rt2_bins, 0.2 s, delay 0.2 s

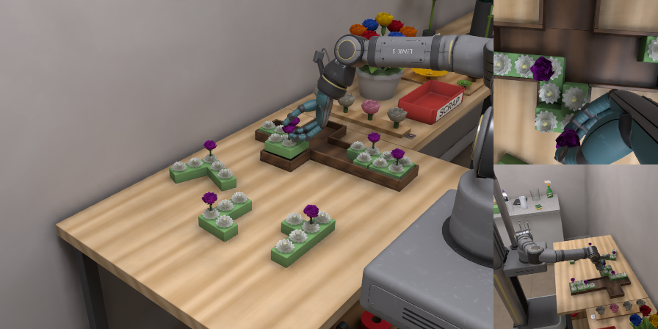R 565 -151 93, 60 68 -43, -27 -33 -90, 16, tips 13 23 105, 18 52 106, 4 52 105. Base. Camera -125 756 647, 58 -64 -49, -75 -67 -1

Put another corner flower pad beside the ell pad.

0 128 128 124 128 128 128 249 128 128 128 128 128 128 128 128 128 128 128 128
